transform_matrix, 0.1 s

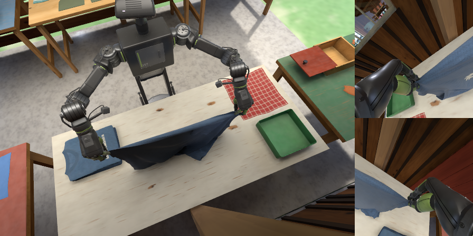R 589 -351 408, 7 1 -100, 100 -2 7, 0, tips 15 37 125, 24 49 125, 6 51 126, -10 41 63, -21 40 57. L 594 303 320, 7 1 -100, -100 0 -7, 0, tips 15 -35 125, 25 -49 125, 6 -51 125, -10 -43 56, -22 -42 51. Base. Camera 886 -105 1138, -42 12 -90, 36 93 -4
right matrix: 0.018 0.997 0.069 0.589 1.000 -0.019 0.007 -0.351 0.008 0.069 -0.998 0.408; gripper: 0.000; thumb: 0.015 0.037 0.125; index: 0.024 0.049 0.125; middle: 0.006 0.051 0.126; ring: -0.010 0.041 0.063; little: -0.021 0.040 0.057
left matrix: 0.003 -0.997 0.073 0.594 -1.000 -0.002 0.005 0.303 -0.005 -0.073 -0.997 0.320; gripper: 0.000; thumb: 0.015 -0.035 0.125; index: 0.025 -0.049 0.125; middle: 0.006 -0.051 0.125; ring: -0.010 -0.043 0.056; little: -0.022 -0.042 0.051
base: 0.000 0.000 0.000

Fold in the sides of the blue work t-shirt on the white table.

right matrix: 0.019 0.997 0.069 0.589 1.000 -0.020 0.006 -0.352 0.007 0.069 -0.998 0.409; thumb: 0.015 0.043 0.124; index: 0.023 0.045 0.124; middle: 0.006 0.048 0.125; ring: -0.010 0.041 0.064
left matrix: 0.004 -0.997 0.073 0.594 -1.000 -0.003 0.007 0.304 -0.007 -0.073 -0.997 0.320; thumb: 0.020 -0.077 0.103; index: 0.017 -0.029 0.115; middle: 0.004 -0.033 0.114; ring: -0.011 -0.042 0.056
